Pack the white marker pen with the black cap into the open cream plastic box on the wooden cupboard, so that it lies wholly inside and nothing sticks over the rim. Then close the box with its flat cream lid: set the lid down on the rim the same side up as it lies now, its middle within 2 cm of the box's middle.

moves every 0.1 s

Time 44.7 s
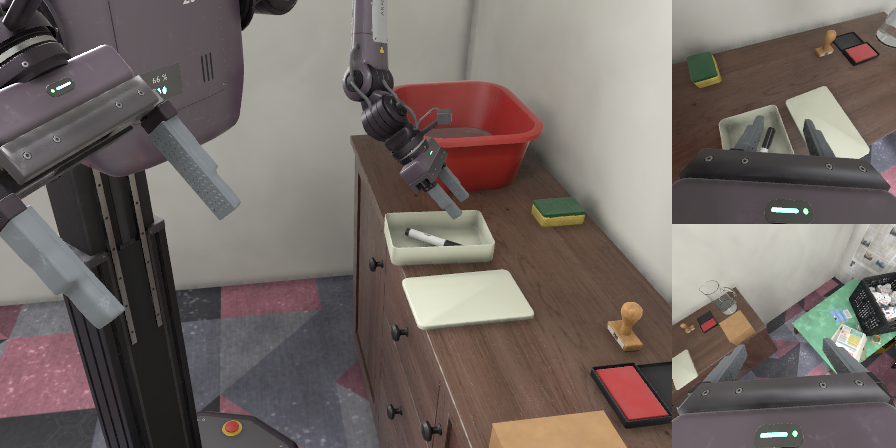C532 R473555334562573473458503409110e358522358 L556652509567571478469500405063e513534563

L516515465499482499500
L516516466500481499508
L515515467500482500500
L514513469500484499505
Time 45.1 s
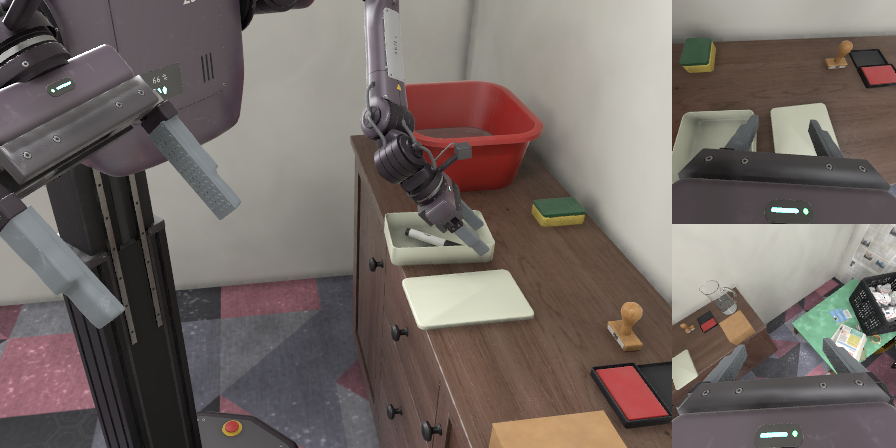C532 R473555334562573473458503409110e358522358 L564659493571570497496500400077e516557561

L512511474500486499500
L509509479500488500503
L506507484500491500500
L504506487500493499500
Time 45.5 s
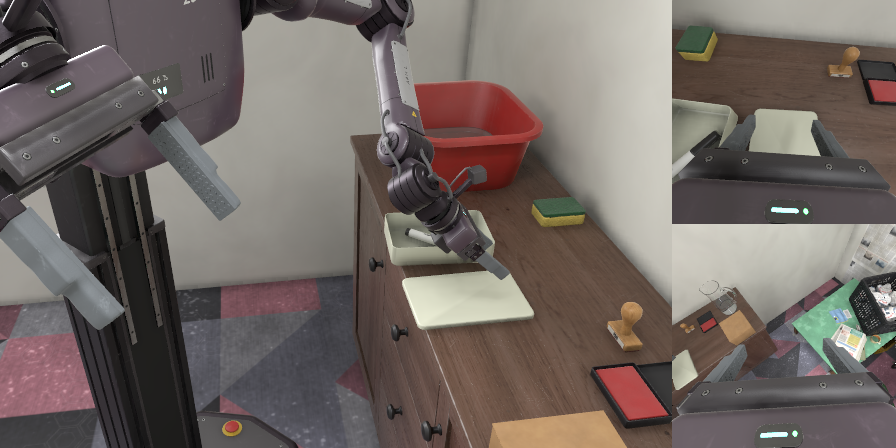C532 R473555334562573473458503409110e358522358 L568663484571570509513500401080e518573554

L502503493
L500500498500499500500
hold
hold
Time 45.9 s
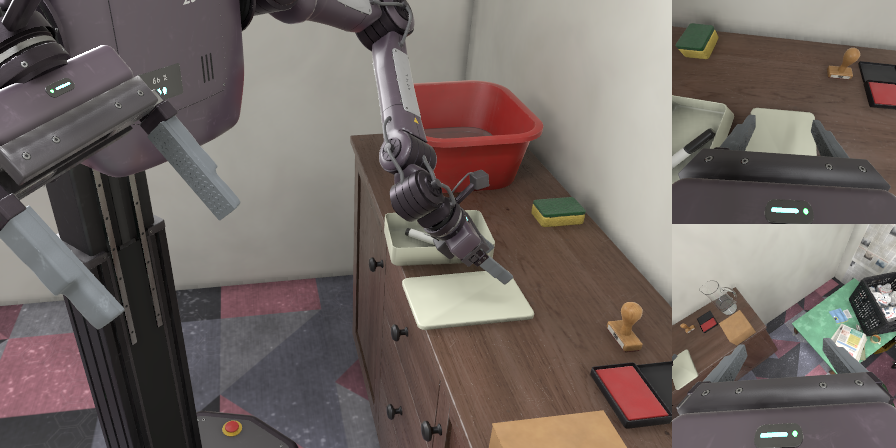C532 R473555334562573473458503409110e358522358 L568663483571569511515500401080e518576552

L508505502
L518510503
L526514504
L530518505
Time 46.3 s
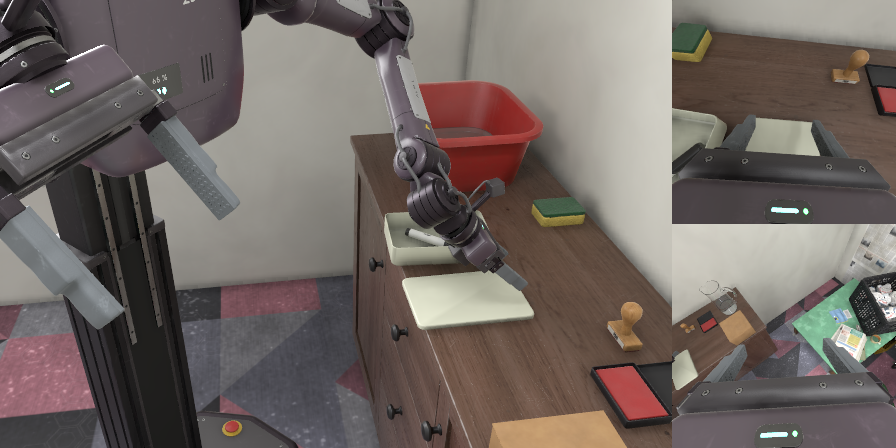C532 R473555334562573473458503409110e358522358 L577669484571569511515500401080e518579551

L531521505
L526522505
L512518503
L497513500
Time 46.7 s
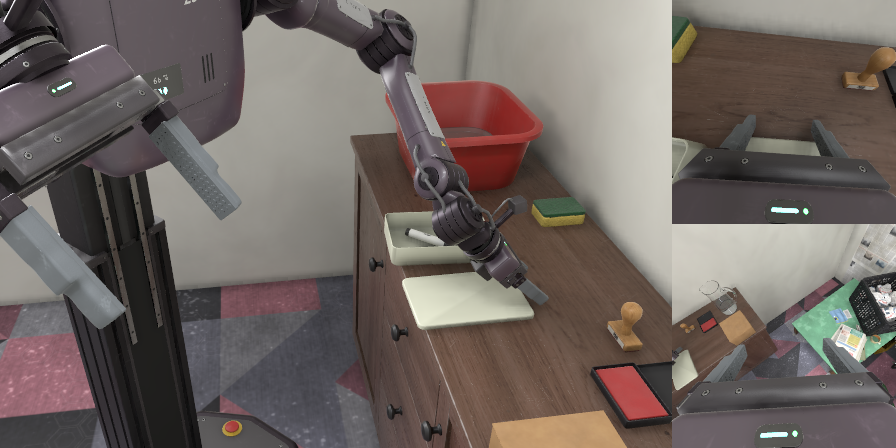C532 R473555334562573473458503409110e358522358 L586678486571569511515500401080e519584546

L484507498
L477502497
L475500497
L479500498
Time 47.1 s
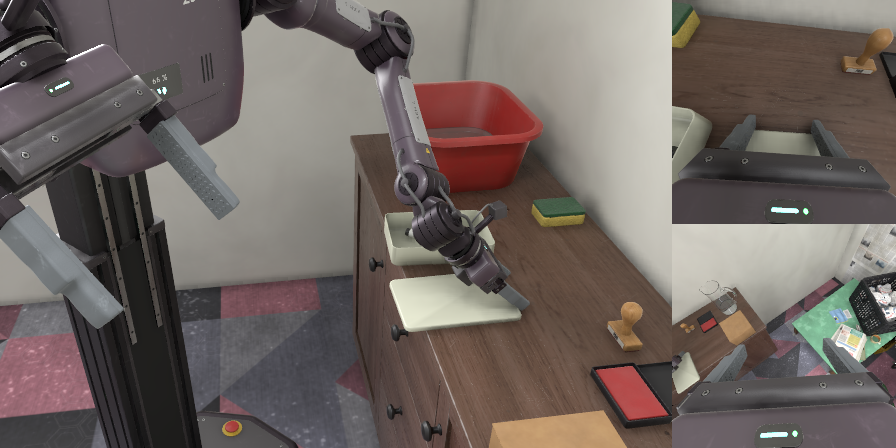C532 R473555334563573473458503409110e358522358 L577679484571569511515500401080e518585546

L487500499
hold
hold
hold
hold
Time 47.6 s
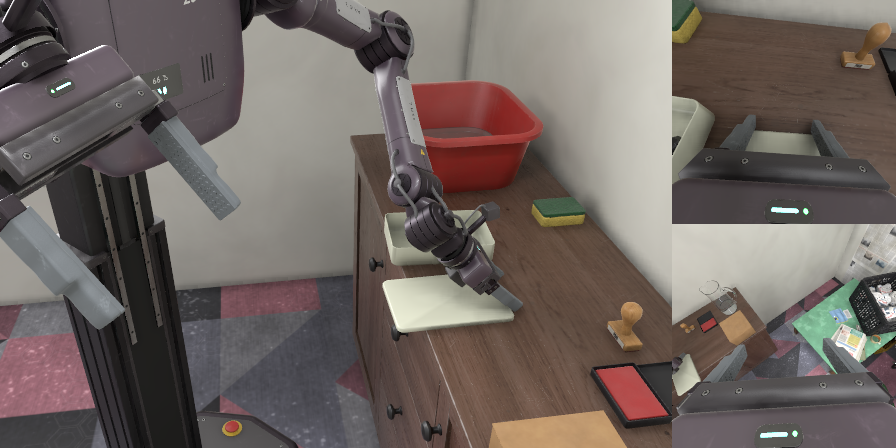C532 R473555334562573473458503409110e358522358 L575679484571569511515500401080e518585546

L499489500496499499500
L498478500492499499500
L495474500489499499500
L489476501487498498496
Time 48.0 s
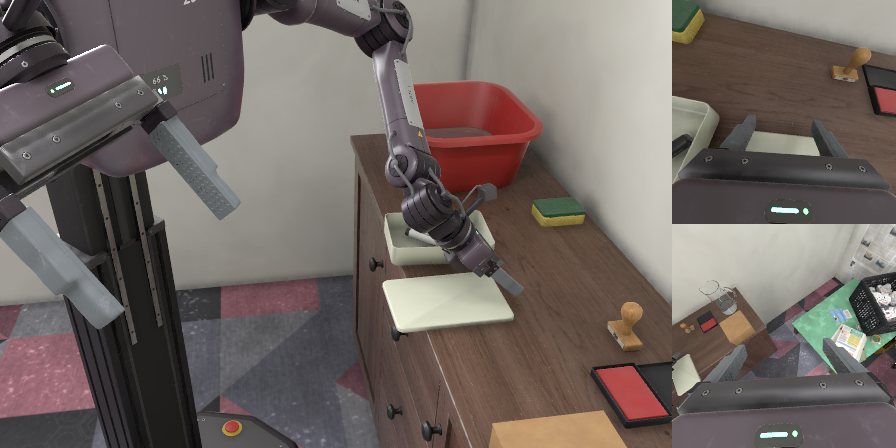C532 R473555334562573473458503409110e358522358 L574670484572569503517487402080e518579551

L482480502485497497500
L476485502483497497494
L474487503482497497500
L473489504482497497497
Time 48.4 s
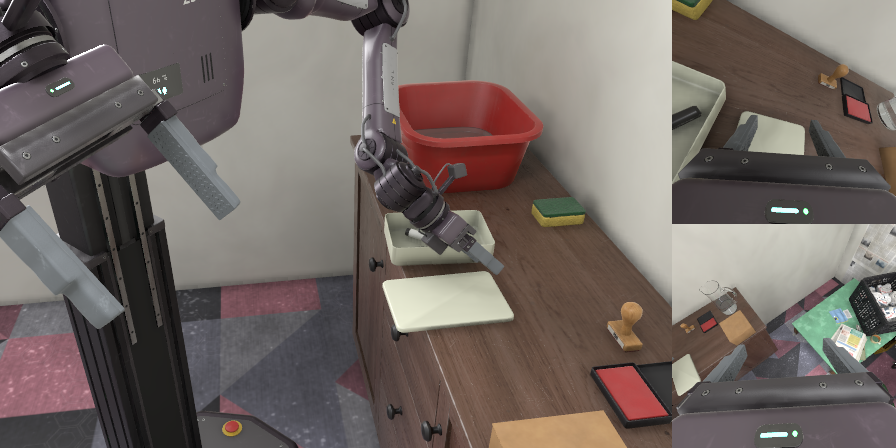C532 R473555334562573473458503409110e358522358 L563664485575565489520462410071e516572557

L472489504482497497500
L472490504482497497497
L471491504481497497500
L469493504482497496497
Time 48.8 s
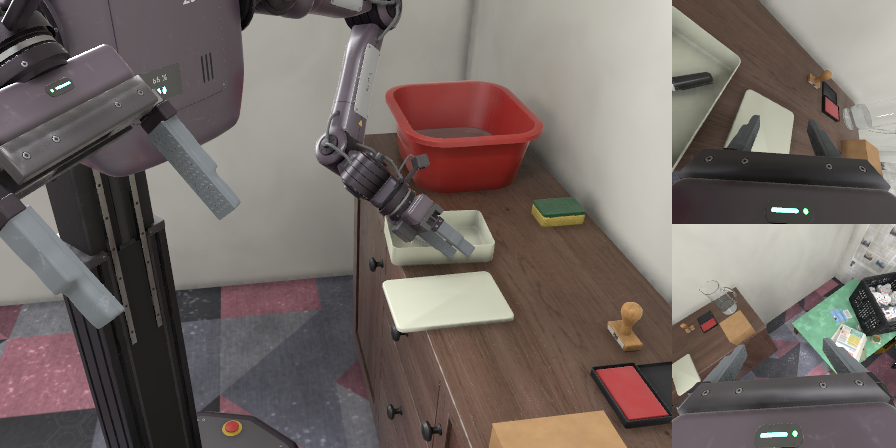C532 R473555334562573473458503409110e358522358 L551659486578557475522437425065e513571559

L468496505482497495500
L467499505482498495496
L466502506482498495500
L464504505482498495497e471528502
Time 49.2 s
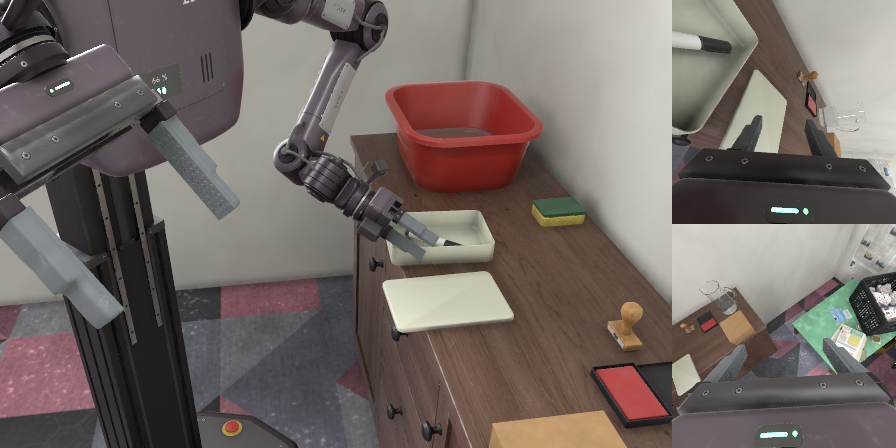C532 R473555334562573473458503409110e358522358 L536659488583543464519418446058e508580560

L464508505483498494500e455529507
L464511507485498494496e445527508
L464513508485498493500e440525504
L463516508484498493495e437525497
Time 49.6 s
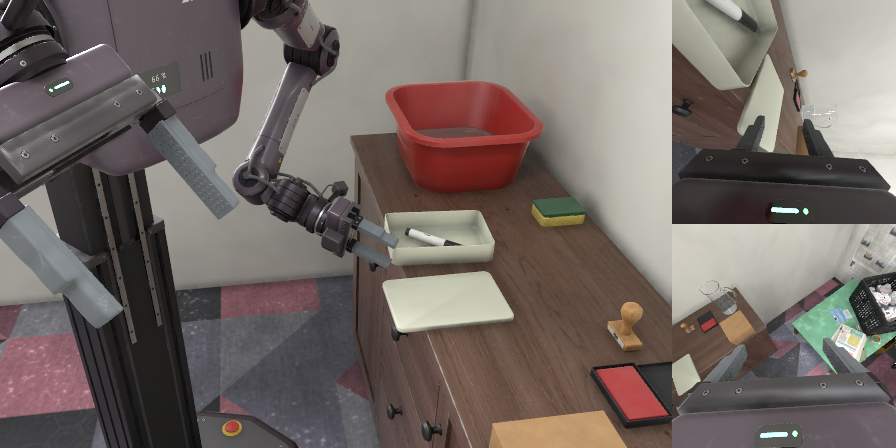C532 R473554334563573473458503409110e358522358 L521664491588525459512406468050e485591562

L470520507483498493500e441525489
L479523506484498494497e448526480
L489523504486499494500e457524474
L497522503489499495500e466522471
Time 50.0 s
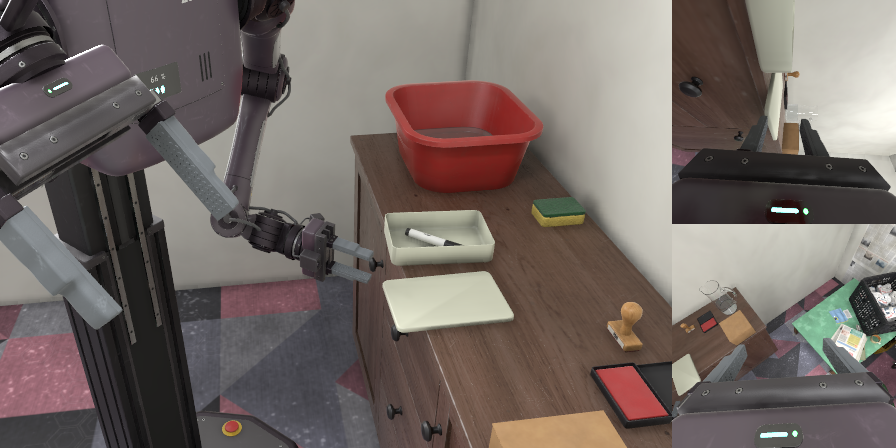C532 R473555334563573473458503409110e358521358 L513674493590506457503400491046e462602554

L502520502491499497500e474519471
L503516502493499498500e480515473
L502510501495500498500e488510481
L501505501498500500497e495504492
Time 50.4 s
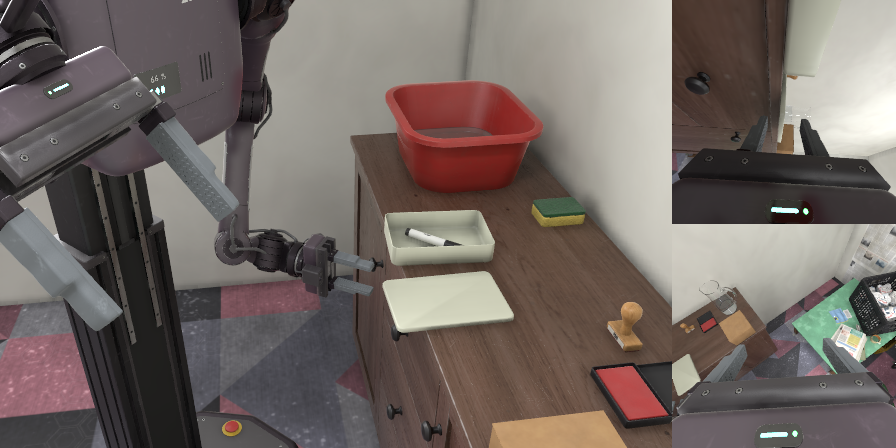C532 R473555334562573473458503409110e358521358 L514680494590499457499400501046e452609543

R500499502
hold
hold
hold
hold
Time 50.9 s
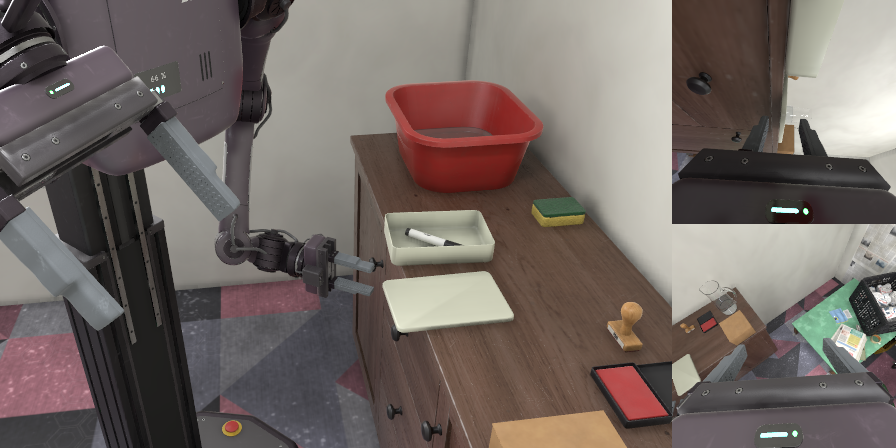C532 R473555334563573473458503409110e358521358 L514680494591500458500400500043e452609543

L507499497500500500496
L516499493500500500491e502501501
L520500491e500501500
L520500491500500500496e501501499
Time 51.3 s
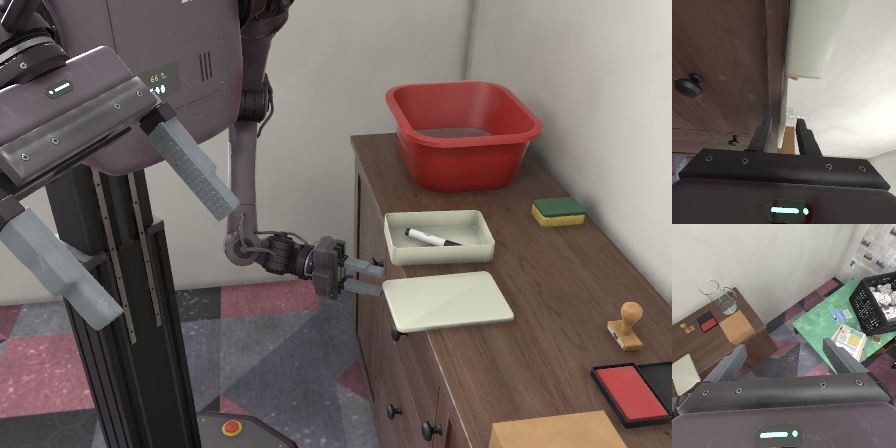C532 R473555334562573473458503409110e358521358 L520680491591500458500400500034e453609543

L519499492e502501499
L515499494e501501499
L509500497e500501499
hold
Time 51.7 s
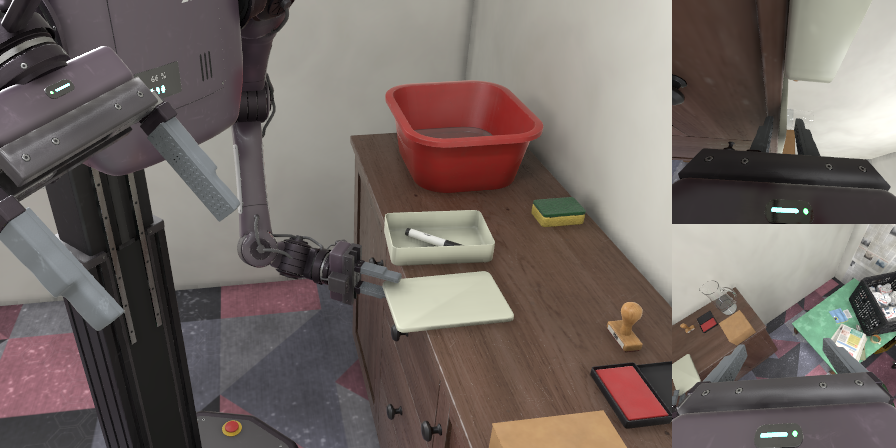C532 R473555334562573473458503409110e358521358 L526680488591500458500400500030e453610542

hold
L499500501500500500470
hold
hold
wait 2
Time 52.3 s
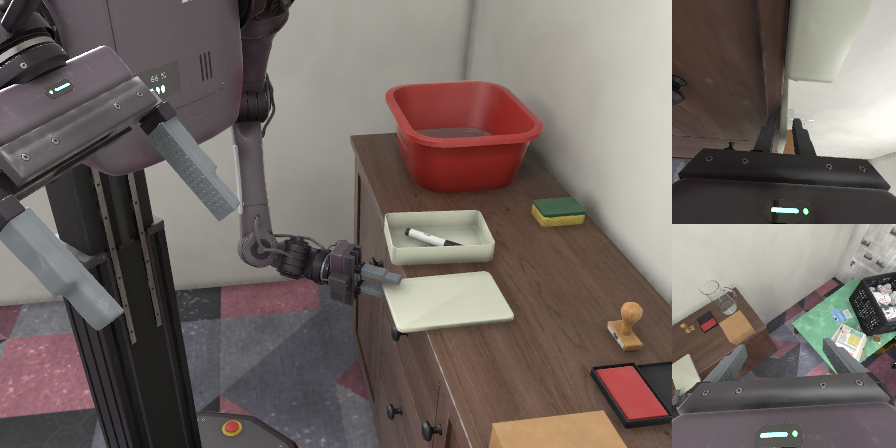C532 R473555334563573473458503409110e358521358 L526680488591500458500400500017e453610542

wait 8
L500500501
hold
hold
R499497501 L500498501
